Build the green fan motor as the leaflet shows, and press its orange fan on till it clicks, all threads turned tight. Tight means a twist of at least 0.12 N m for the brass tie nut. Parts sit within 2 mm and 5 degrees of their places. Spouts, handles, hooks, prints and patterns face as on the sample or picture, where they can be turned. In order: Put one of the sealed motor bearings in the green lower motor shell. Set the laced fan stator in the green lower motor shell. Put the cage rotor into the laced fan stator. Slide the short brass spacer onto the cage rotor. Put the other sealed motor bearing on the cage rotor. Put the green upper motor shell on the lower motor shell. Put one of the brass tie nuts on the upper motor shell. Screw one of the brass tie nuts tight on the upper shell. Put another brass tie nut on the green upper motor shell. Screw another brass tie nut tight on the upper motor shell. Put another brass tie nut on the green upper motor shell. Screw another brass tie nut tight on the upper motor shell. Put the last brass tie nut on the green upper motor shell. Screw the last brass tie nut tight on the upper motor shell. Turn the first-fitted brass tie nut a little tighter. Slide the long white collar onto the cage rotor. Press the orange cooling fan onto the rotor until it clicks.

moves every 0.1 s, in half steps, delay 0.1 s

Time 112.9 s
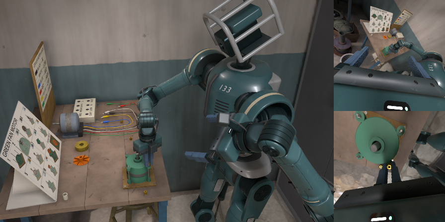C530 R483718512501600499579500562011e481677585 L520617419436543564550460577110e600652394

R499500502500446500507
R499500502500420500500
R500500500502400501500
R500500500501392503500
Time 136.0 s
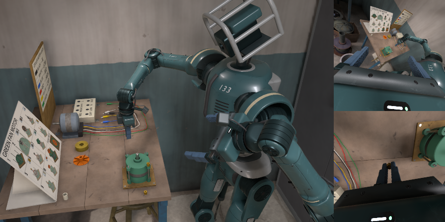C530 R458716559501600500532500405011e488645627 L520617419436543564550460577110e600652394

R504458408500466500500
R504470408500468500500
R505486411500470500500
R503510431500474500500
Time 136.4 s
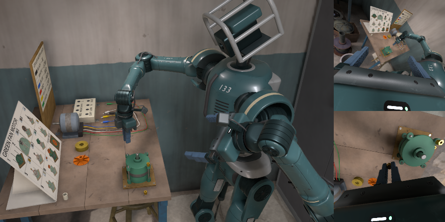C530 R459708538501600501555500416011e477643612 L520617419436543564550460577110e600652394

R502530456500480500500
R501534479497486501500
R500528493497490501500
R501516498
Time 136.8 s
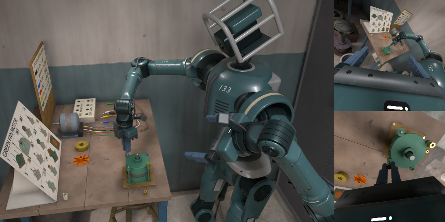C530 R459713529501600500566500425011e473646602 L519617419436543564550460577110e600652394

R500504500
hold
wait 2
R500502500
R500504500
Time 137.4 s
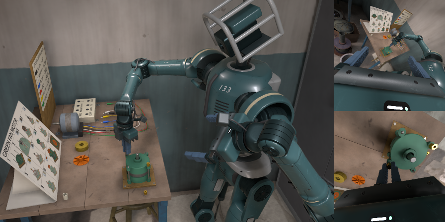C530 R459715529500600500567500426011e473647602 L520617419436543564550460577110e600652394

R502508501501500498500
R502512501
R500512500
R500510500
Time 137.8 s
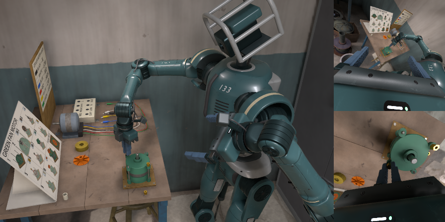C530 R460717529501600501567500426011e473648601 L520617419436543564550460577110e600652394

hold
hold
R502500501500524500504
R502500501500552500500
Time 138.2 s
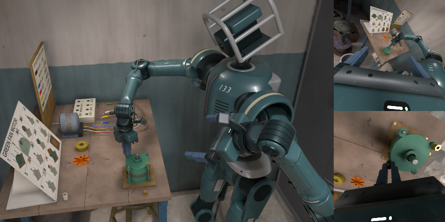C530 R460718529501600501565500424011e473648601 L520617419436543564550460577110e600652394

R502500501500578500500
R502500501500598500500
R502500501500606500500
R500500500500606500500e502506501
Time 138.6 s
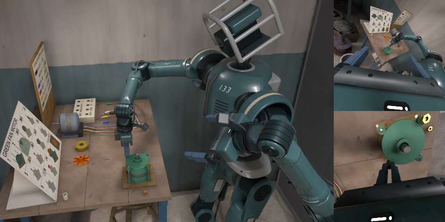C530 R459718529501600500508500400011e474650601 L519617419436543564550460577110e600652394

R500500500500608500500
R500500500500608500500
R501500498500608500500
R501500498502608501500
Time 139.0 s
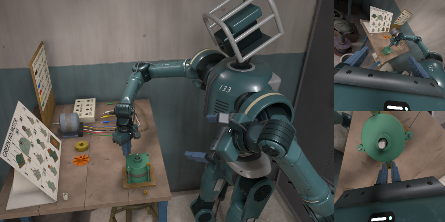C530 R460718530501600500432501426011e474652602 L520617419436543564550460577110e600652394

R501500498502606501500
R501500498500606500500e500502500
R501500498499606502500
R499500497499608502500
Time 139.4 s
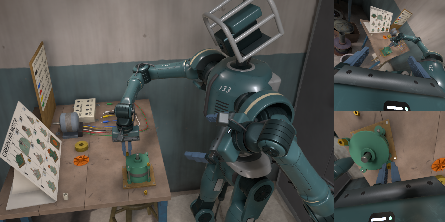C530 R460718530501600501400501499011e475653602 L520617419436543564550460577110e600652394

R499500497500608500500
R498500499500608500500
R498500499499606502500
R498500499499606502500
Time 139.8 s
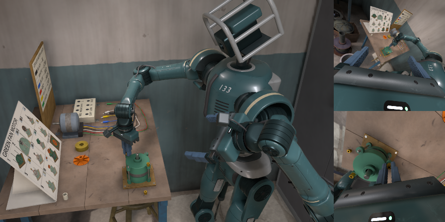C530 R460718530501600501431500573011e475656602 L520617419436543564550460577110e600652394

R498500499500608500500
R498500499500608500500
R498500499501608503500
R497500501502608501500
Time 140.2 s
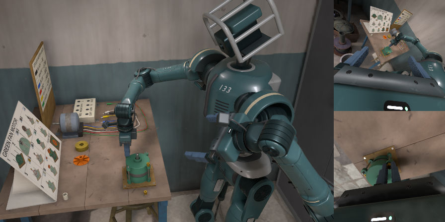C530 R460718529501600500506500600011e476659602 L520617419436543564550460577110e600652394

R497500501500608500500
R497500501500608500500e503508499
R499502502500606500500
R499502502502600501500
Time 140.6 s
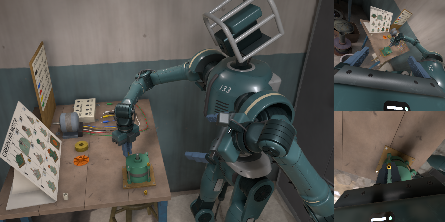C530 R460718529501600500577499563011e477662602 L520617419436543564550460577110e600652394

R499502502502562501500
R499500502500520500500
hold
hold
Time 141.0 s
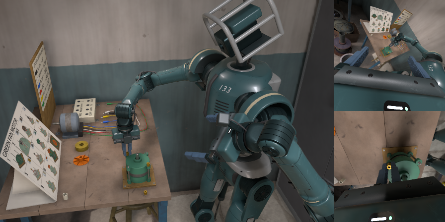C530 R460718529501600500595499531011e478664601 L520617419436543564550460577110e600652394

R499500502500476500510
R499500502500448500507
R499500502500420500500
R500502500500400500500
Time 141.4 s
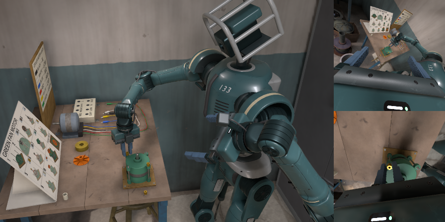C530 R459718530501600500584499555018e478663602 L520617419436543564550460577110e600652394

R501500498500392500500
R501500498500392500500
R500500500500390500500
R500500500500390500500
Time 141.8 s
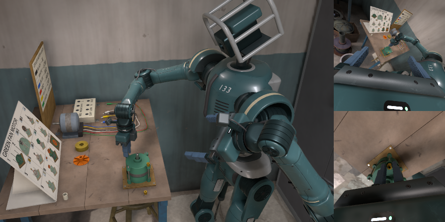C530 R460718529501600500517499598018e477660602 L520617419436543564550460577110e600652394

R500500500500392500500
R500500500500392500500e494480501
R500498500500390500500
R500500500500390500500
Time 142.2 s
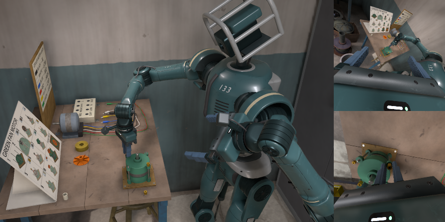C530 R460718529501600501439500579018e476657602 L520617419436543564550460577110e600652394

R500500500500390500500
R499500502500392500500
R500500500500392500500
R500500500500390500500
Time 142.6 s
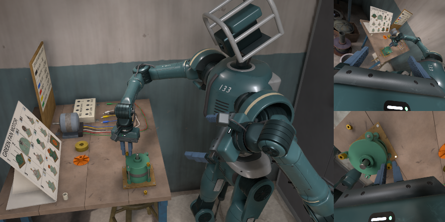C530 R460718530501600501400501508018e475654602 L520617419436543564550460577110e600652394

R500500500500390500500
R500500500500392500500
R500500500501390498500
R500500500501390498500
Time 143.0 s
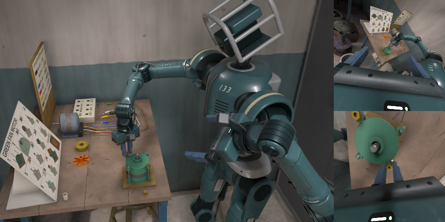C530 R460718530501600501428501431018e474652602 L520617419436543564550460577110e600652394

R500500500500390500500
R500500500500392500500
R500500500500392500500
R501500498500390500500e497486498
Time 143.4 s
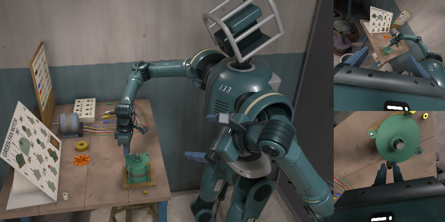C530 R459718530501600501502501400018e474651601 L520617419436543564550460577110e600652394

R500500500500390500500
R500500500500398500500
R500500500500438500500
R500498500500478500500
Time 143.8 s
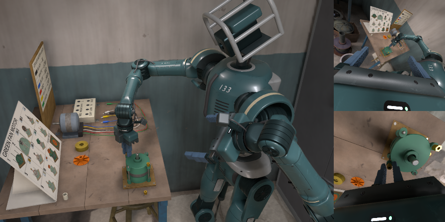C530 R460718529501600500571500430018e473648601 L520617419436543564550460577110e600652394

hold
hold
R500500500500526500490
R500500500500554500500
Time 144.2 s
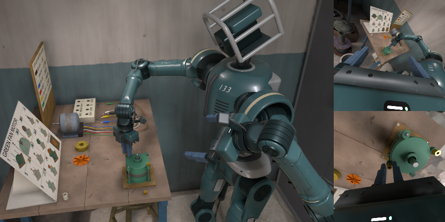C530 R460718529501600500572500431018e473648601 L520617419436543564550460577110e600652394

R500502500500580500500
R500502500500598500500
R500502500500606500500
R500502500500610500496e500502500
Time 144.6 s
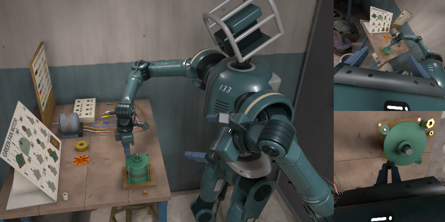C530 R460718530501600501516500401011e474650601 L520617419436543564550460577110e600652394

R500502500500610500500
R500502500500608500500
R500502500500610500500
R500502500500610500500
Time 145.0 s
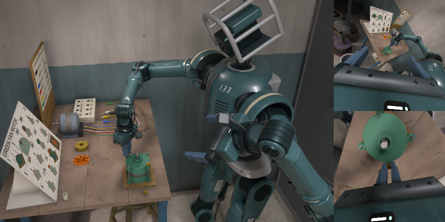C530 R460718530501600501438501422011e474651601 L520617419436543564550460577110e600652394

R500502500500608500500
R500502500500604500500
R500502500500578500500
R500502500500552500500
